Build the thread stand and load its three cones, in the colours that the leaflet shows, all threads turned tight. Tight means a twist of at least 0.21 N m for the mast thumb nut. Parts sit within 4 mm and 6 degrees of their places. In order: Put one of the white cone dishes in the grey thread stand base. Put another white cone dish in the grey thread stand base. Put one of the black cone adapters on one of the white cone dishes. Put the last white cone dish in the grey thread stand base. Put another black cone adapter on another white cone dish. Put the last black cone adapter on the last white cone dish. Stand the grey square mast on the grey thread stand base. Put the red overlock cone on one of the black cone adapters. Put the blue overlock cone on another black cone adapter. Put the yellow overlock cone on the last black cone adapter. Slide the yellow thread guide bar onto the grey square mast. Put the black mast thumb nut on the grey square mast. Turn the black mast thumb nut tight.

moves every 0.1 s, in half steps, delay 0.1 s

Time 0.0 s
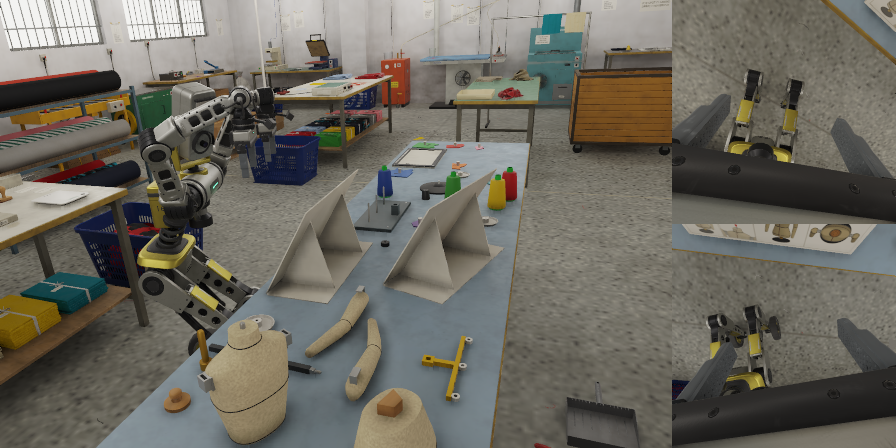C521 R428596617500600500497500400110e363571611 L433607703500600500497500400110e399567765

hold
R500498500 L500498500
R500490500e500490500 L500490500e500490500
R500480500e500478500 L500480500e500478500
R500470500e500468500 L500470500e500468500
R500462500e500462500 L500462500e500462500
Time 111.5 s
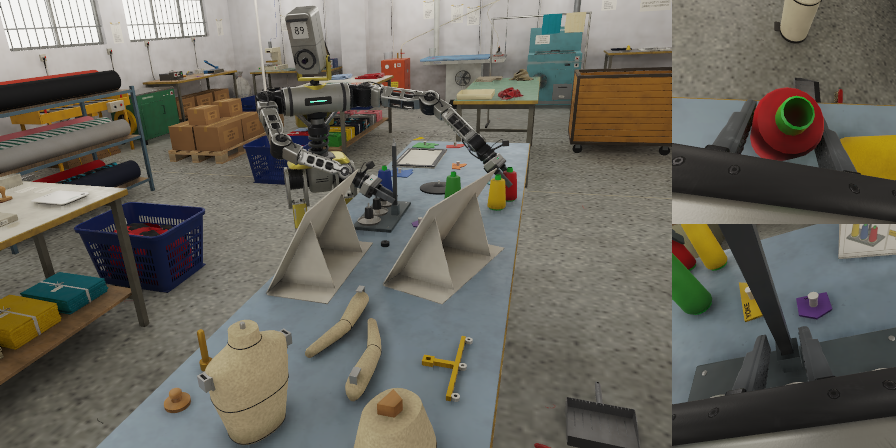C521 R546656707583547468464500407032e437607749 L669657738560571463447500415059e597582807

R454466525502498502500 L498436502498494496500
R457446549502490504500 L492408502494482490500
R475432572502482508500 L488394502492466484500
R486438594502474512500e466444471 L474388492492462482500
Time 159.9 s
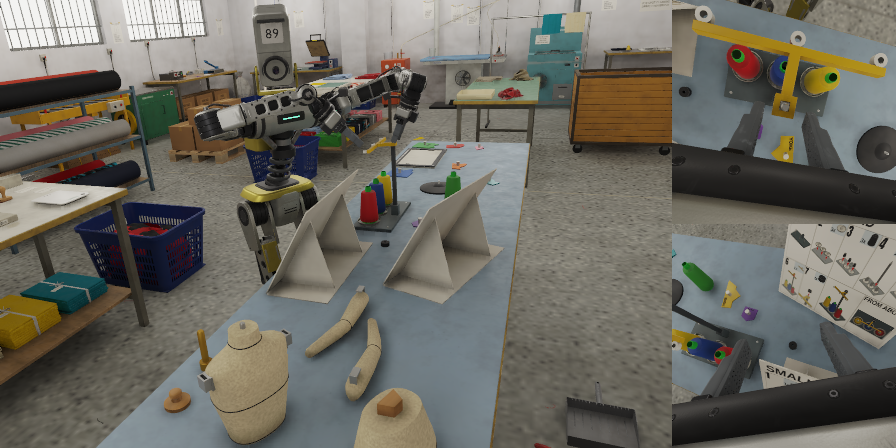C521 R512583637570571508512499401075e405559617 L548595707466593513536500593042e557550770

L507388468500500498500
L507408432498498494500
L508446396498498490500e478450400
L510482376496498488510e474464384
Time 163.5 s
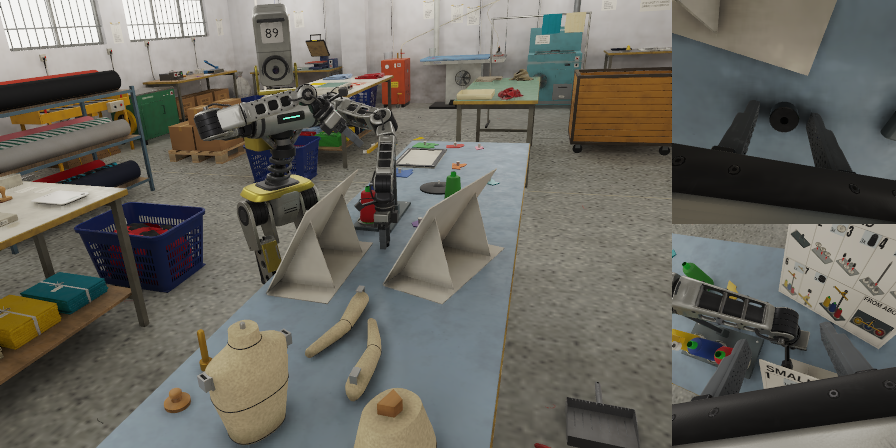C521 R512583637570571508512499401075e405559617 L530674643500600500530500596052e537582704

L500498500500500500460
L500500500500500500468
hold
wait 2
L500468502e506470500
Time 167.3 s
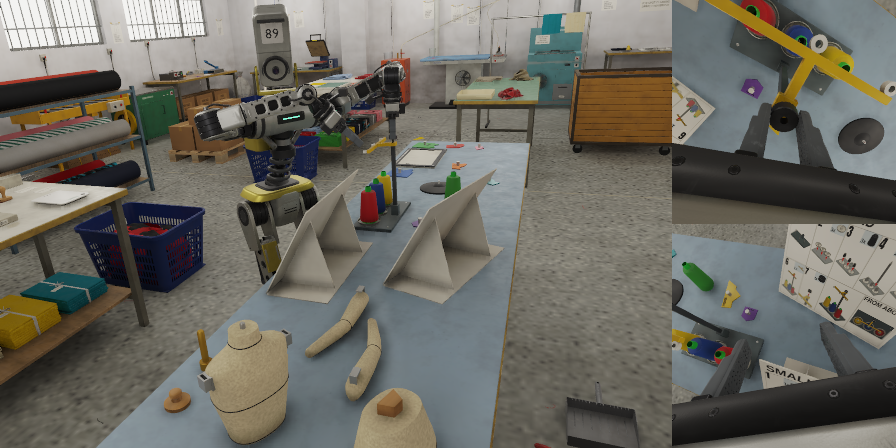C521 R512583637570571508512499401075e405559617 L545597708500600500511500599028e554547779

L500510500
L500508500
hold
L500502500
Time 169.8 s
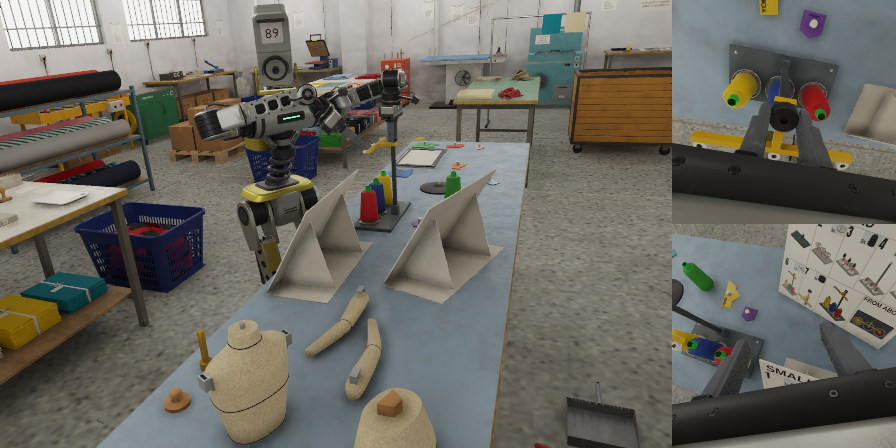C521 R512583637570571508512499401075e405559617 L545599708501600500441501419028e557554778

L500504500500612502500e500504500
L498504500500612502500
L498504500500604502500
L498504500500566502500
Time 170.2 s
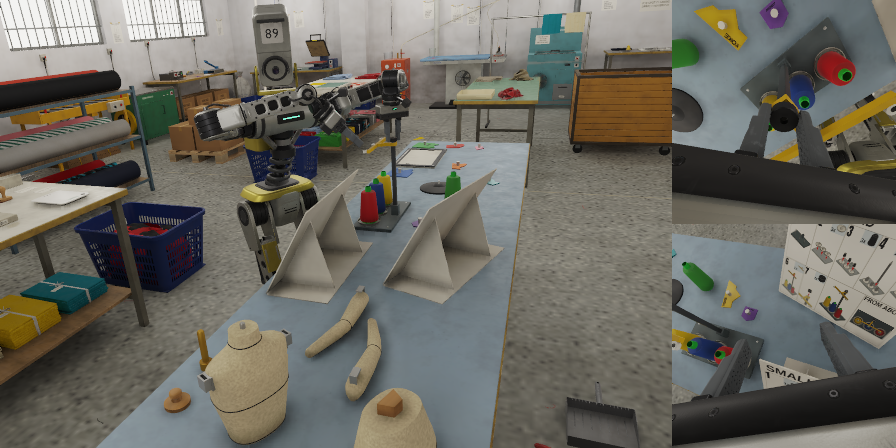C521 R512583637570571508512499401075e405559617 L545599708501600500401501487028e558556778

L498504500500526504500
hold
hold
L500500500500500500500
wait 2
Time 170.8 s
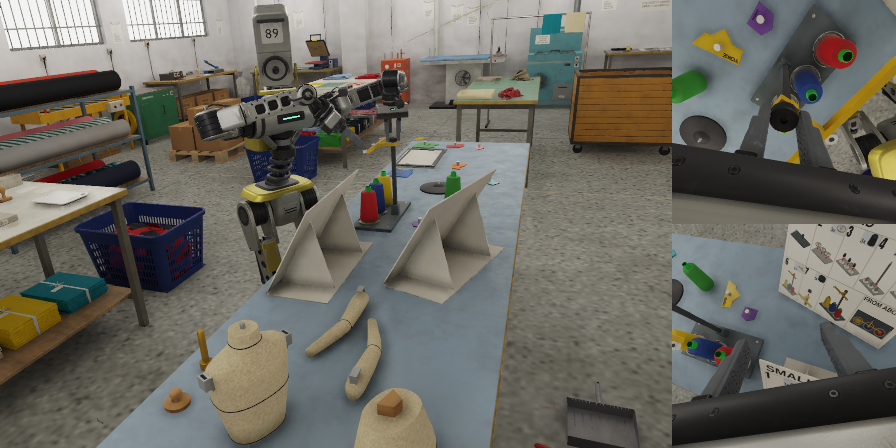C521 R512583637570571508512499401075e405559617 L546599708501600500400501498028e558556778

hold
L498502500500500502512
L498504498500492504500
L498502498500454502500
L500500498500412500500
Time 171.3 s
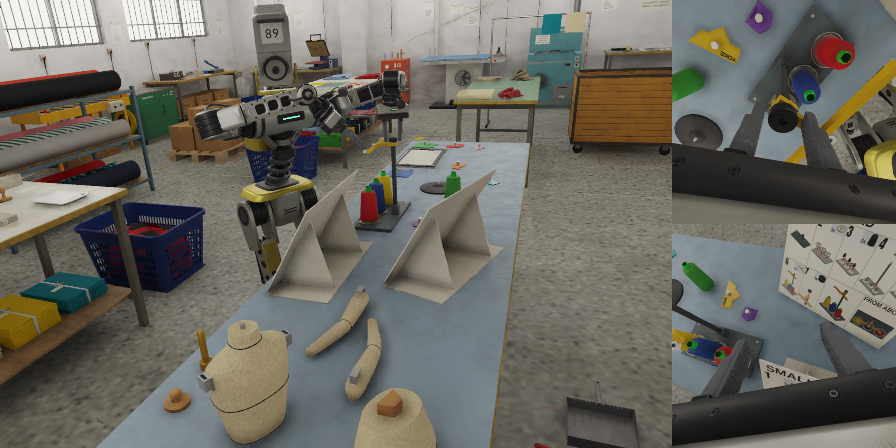C521 R512583637570571508512499401075e405559617 L545600708500600500401500484040e558556778

L500500500500394500500
L500500500500390500500e496488504
L500500500500390500500
L500500500500390500500
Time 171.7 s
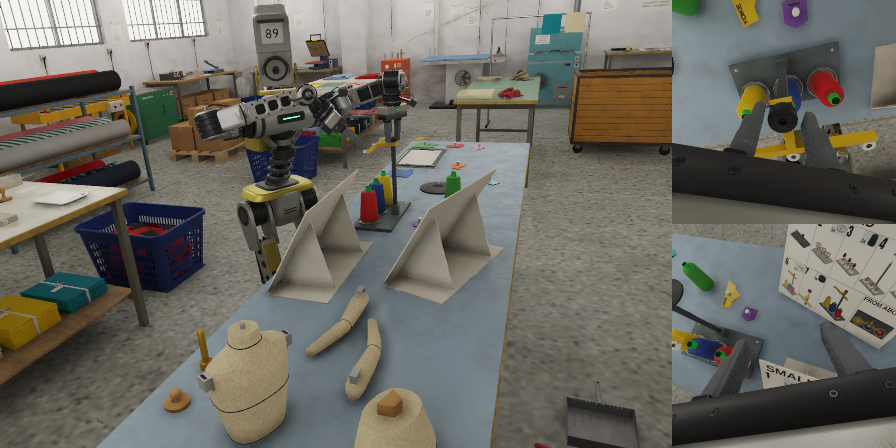C521 R512583637570571508512499401075e405559617 L545600708500600500444500417040e557555778

L500500500500388500500
L500500500500388500500
L500500500500390500500e496488502
L500500500500390500500
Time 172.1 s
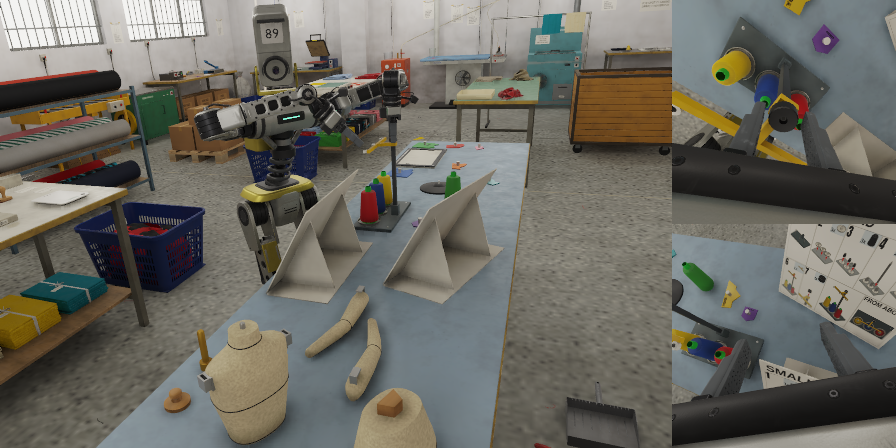C521 R512583637570571508512499401075e405559617 L545600707500600500523500403040e557554778

L500500500500390500500
L500500500500390500500
L500500500500390500500e498494502
L500500500500390500500
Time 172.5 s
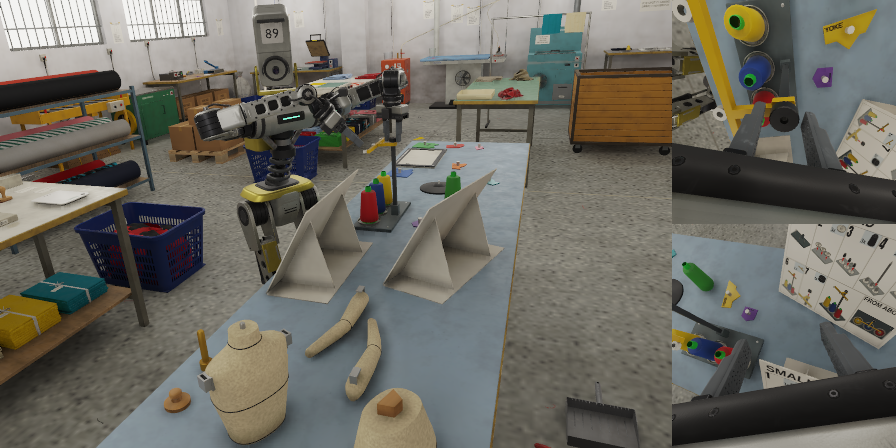C521 R512583637570571508512499401075e405559617 L545600707500600500587500451040e557553778

L500500500500388500500e496490502
L500500500500388500500
L500500500500390498500
L500500500500390500500e496490500
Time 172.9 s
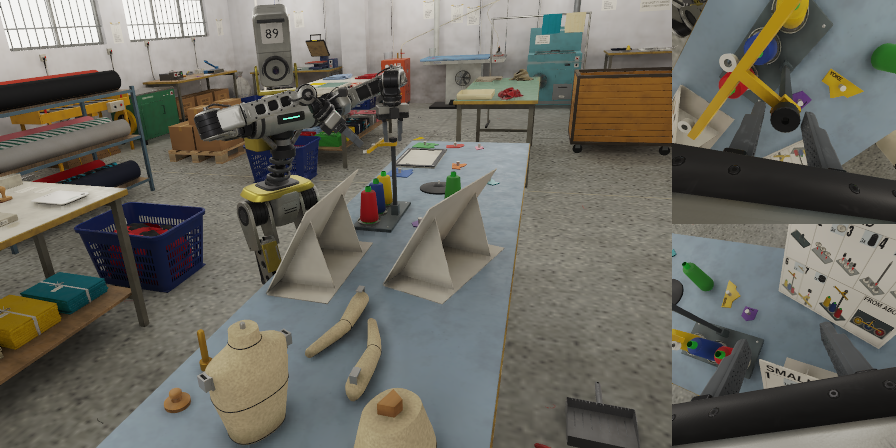C521 R512583637570571508512500401075e405559617 L545600707500600500595500532040e556551779

L500500500500390500500
L500500500500390500500
L500500500500390500500
L500500500500390500500e496488500
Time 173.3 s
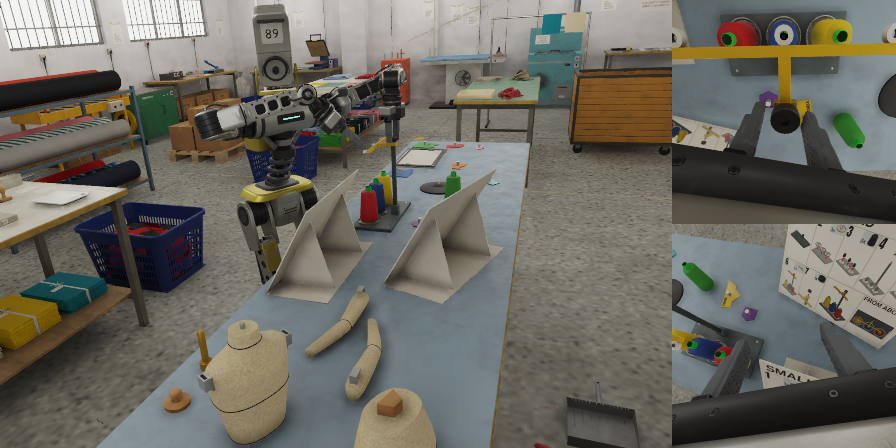C521 R512583637570571508512499401075e405559617 L545600707500600500541500591040e555550779

L500500500500390500500
L500500500500390500500
L500500500500388500500e496490500
L500500500500388500500
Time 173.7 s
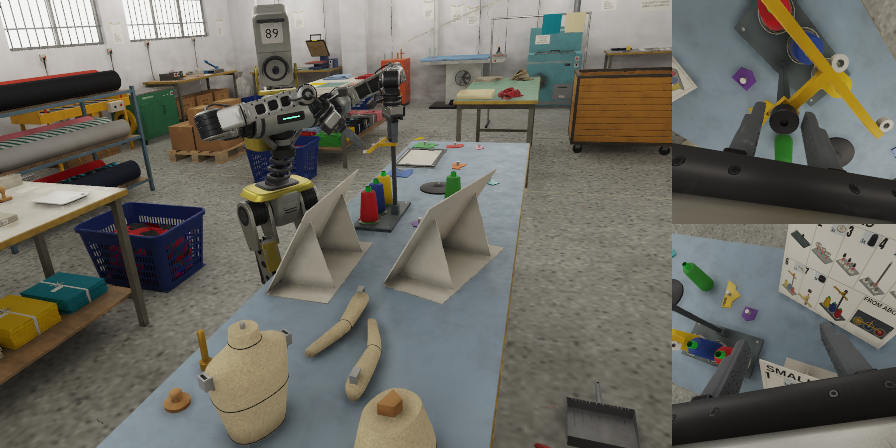C521 R512583637570571508512499401075e405559617 L545600708500600500460500592040e555547779

L500500500500390500500e494486500
L500500500500398500500
L500500500500436500500
L500500500500476500500
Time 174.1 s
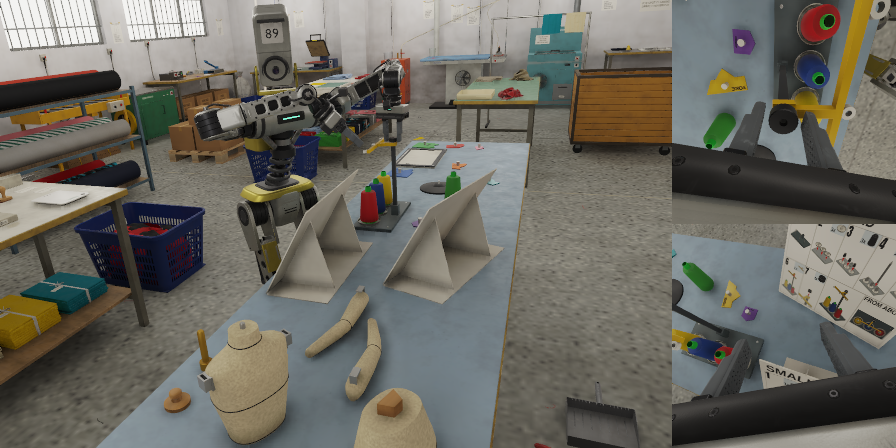C521 R512583637570571508512499401075e405559617 L545600707500600500411500545040e554545779

hold
hold
L500500500500500500460
L500500500500508500500
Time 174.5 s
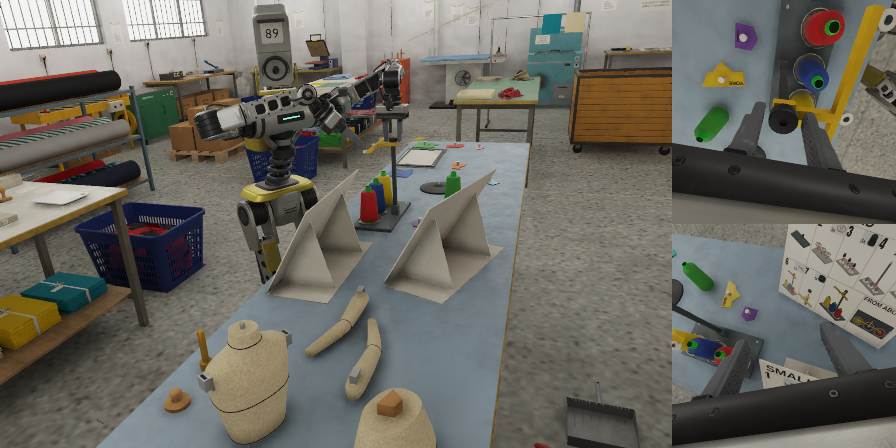C521 R512583637570571508512499401075e405559617 L545600707500600500410500543029e554545779

L500500502500546502500
L500500502500588502500
L500500500500608500500e502506498
L498500500500610500500
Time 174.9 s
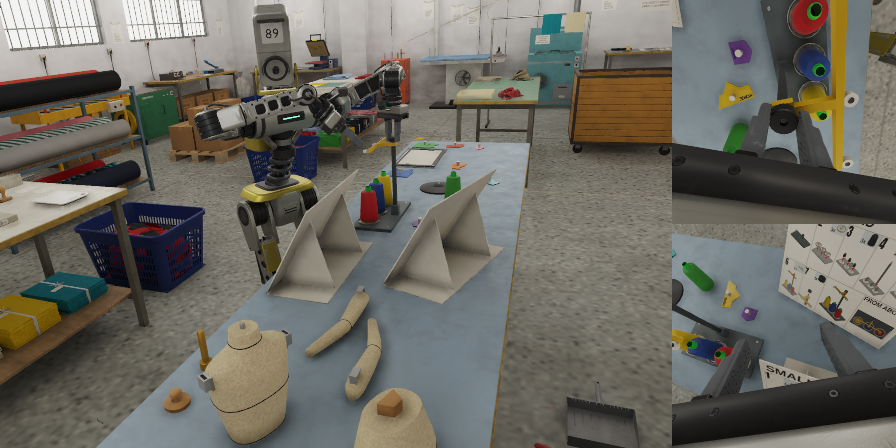C521 R512583637570571508512499401075e405559617 L546600708500600500445500584028e554547779

L498500500500610500500
L500500500500610502500
L500500498500610502500e504508500
L498500500500610502500
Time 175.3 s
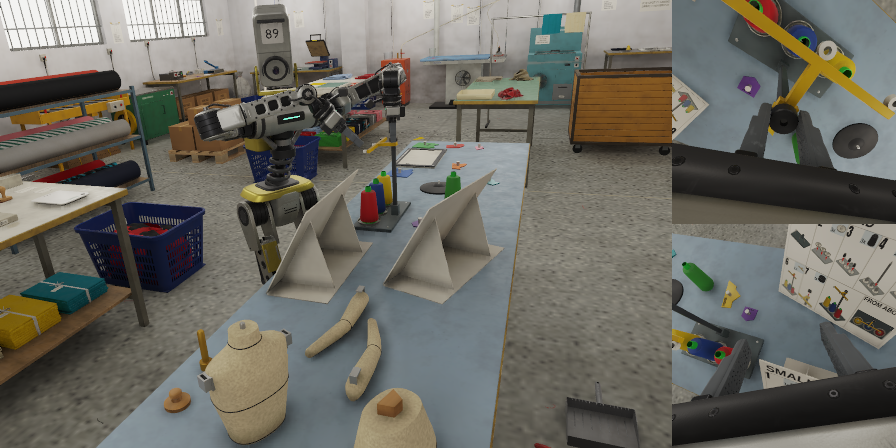C521 R512583637570571508512499401075e405559617 L546600708501600501524499597028e555549779

L498500500500612502500
L498500500500612502500e502506502
L500500498500610502500
L498500498500610502500
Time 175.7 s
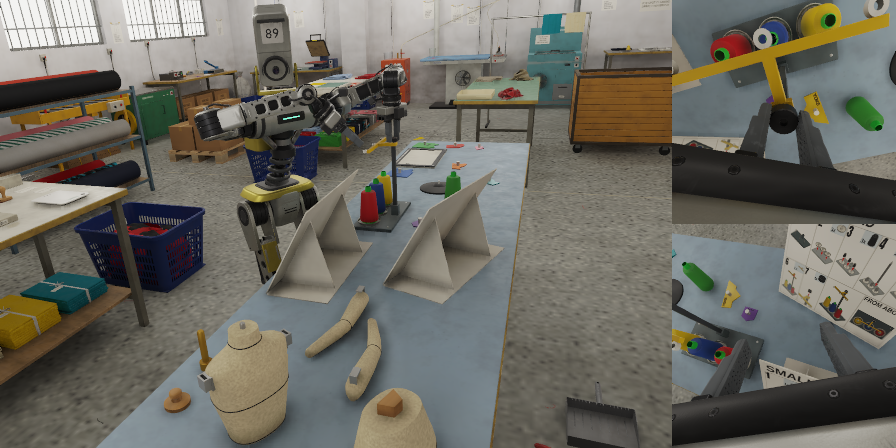C521 R512583637570571508512499401075e405559617 L546600708502600501588498547028e556550778

L498500500498610504500e502510504
L498500500498612504500
L498500500500612504500
L498500500500610504500
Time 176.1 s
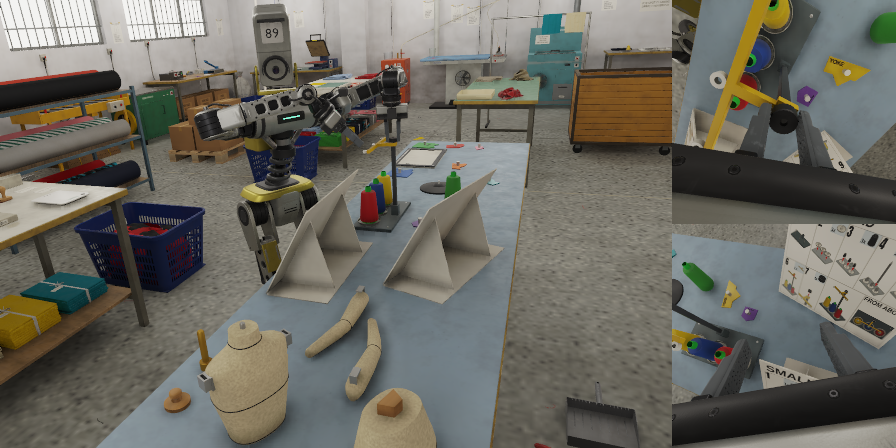C521 R512583637570571508512499401075e405559617 L546600708502600500594498466028e557552778

L498500500500610504500e500504502
L498500500500610502500
L498500500502610502500
L498500500502610502500
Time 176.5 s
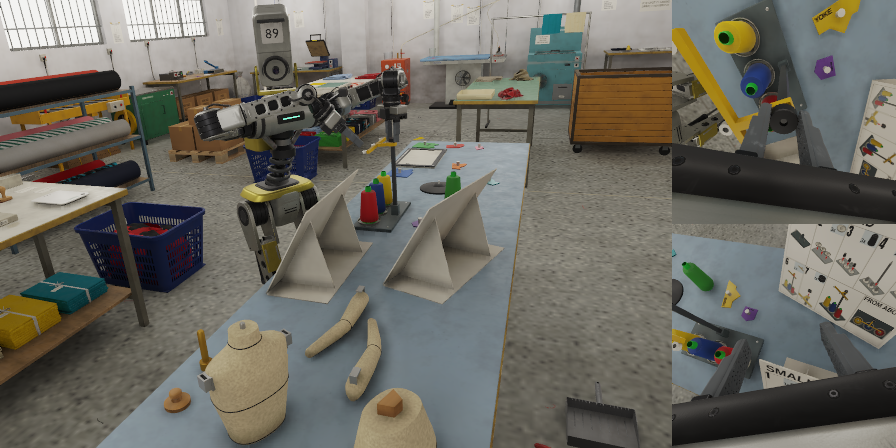C521 R512583637570571508512499401075e405559617 L545600707501600500539499408028e557554778

L498500500500612502500e500502500
L498500500500612502500
L498500500500610502500
L500500500502610502500
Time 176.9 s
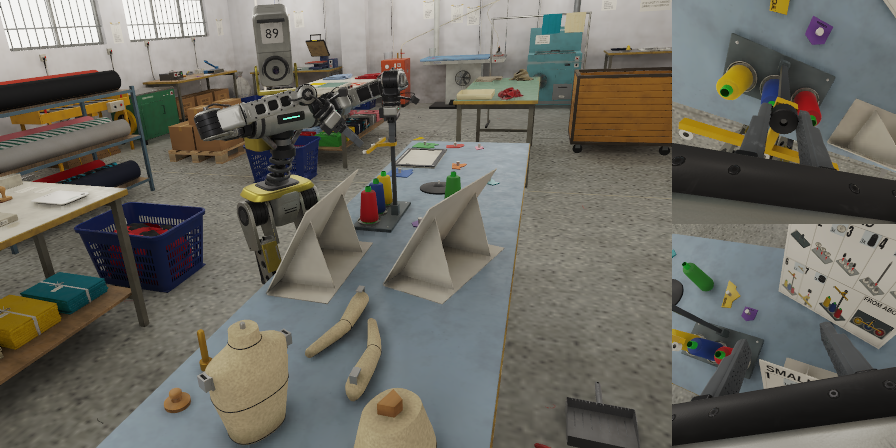C521 R512583637570571508512499401075e405559617 L545600707501600500459500409028e557555778

L498500500500610502500
L498500502500610502500e500502500
L498500500502612502500
L498500500502604502500
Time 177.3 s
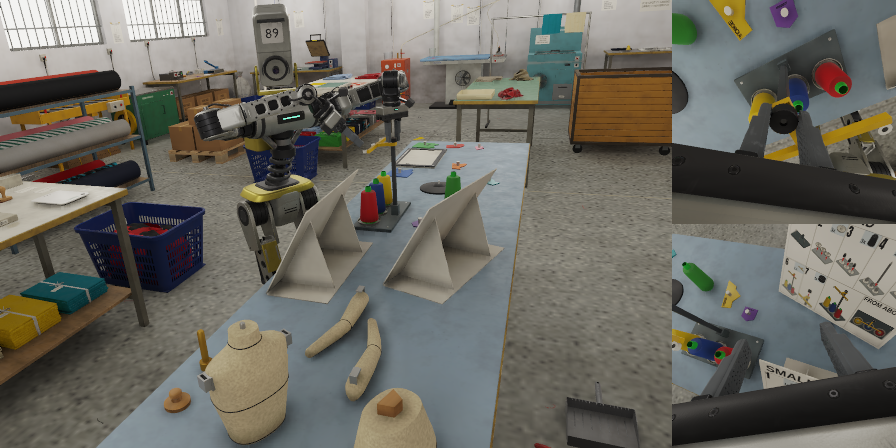C521 R512583637570571508512499401075e405559617 L545600708501600500405501469028e558556778

L498500500500564504500
L498500502500524504500
L498500500
hold
